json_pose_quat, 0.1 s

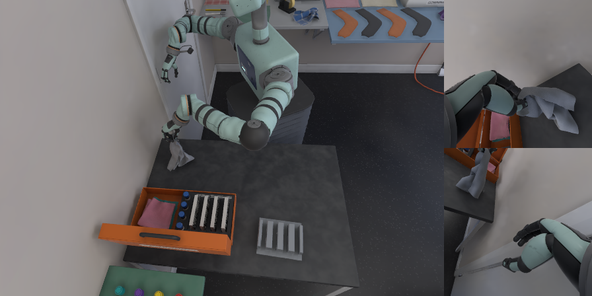R 425 -180 221, 0 0 -100, 88 47 0, 36, tips 13 15 104, 18 64 105, 4 64 105. L 509 173 198, 0 -1 -100, -99 16 0, 0, tips 14 -36 103, 18 -47 105, 3 -46 105. Base. Camera 487 882 1010, -14 -58 -80, -94 34 -8
{"right": {"position": [0.425, -0.180, 0.221], "rotation": [0.001, 0.517, 0.856, 0.000], "gripper": 0.036, "thumb": [0.013, 0.015, 0.104], "index": [0.018, 0.064, 0.105], "middle": [0.004, 0.064, 0.105]}, "left": {"position": [0.509, 0.173, 0.198], "rotation": [0.002, 0.649, -0.761, 0.001], "gripper": 0.000, "thumb": [0.014, -0.036, 0.103], "index": [0.018, -0.047, 0.105], "middle": [0.003, -0.046, 0.105]}, "base": [0.000, 0.000, 0.000]}

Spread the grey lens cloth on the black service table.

{"right": {"rotation": [0.002, 0.517, 0.856, 0.000], "middle": [0.004, 0.065, 0.105]}, "left": {"position": [0.507, 0.168, 0.230], "rotation": [0.002, 0.668, -0.744, 0.001], "thumb": [0.015, -0.051, 0.096], "index": [0.017, -0.035, 0.100], "middle": [0.004, -0.040, 0.103]}}
